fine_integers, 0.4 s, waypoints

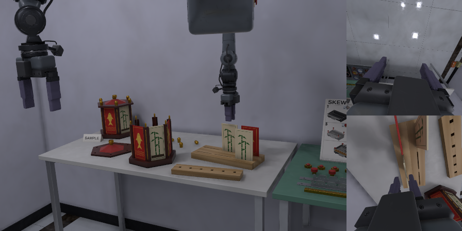R 30 -587 201, 0 0 -100, 40 92 0, 26. L 440 330 462, 0 0 -100, 94 -34 0, 94. Base. Camera -101 1151 628, 23 -95 -23, -97 -22 -5
2980,-58713,20099,-6452,-30711,6,2603,44012,32968,46207,-25737,-18001,2,9400,0,0,0

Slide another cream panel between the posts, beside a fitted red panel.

3236,-58676,16255,-6635,-30734,-51,2603,43988,32955,46192,-25738,-18000,4,9400,-1,-1,0
